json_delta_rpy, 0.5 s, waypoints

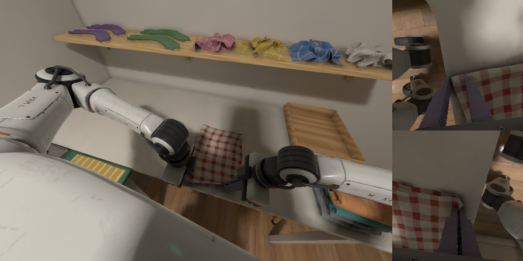R 328 -13 801, 0 35 -94, -99 -11 -4, 3. L 292 137 807, 6 -5 -100, 99 12 5, 28. Base. Head 24 49. Camera 141 31 1285, 60 27 -76, 41 -91 0

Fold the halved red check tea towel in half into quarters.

{"right": {"position": {"x": -0.1, "y": 0.1, "z": -0.2}, "rotation": {"roll": 0.7, "pitch": 0.3, "yaw": 0.1}, "grip": 0.04}, "left": {"position": {"x": 0.4, "y": -2.2, "z": -15.8}, "rotation": {"roll": 0.5, "pitch": -0.2, "yaw": -0.1}}}
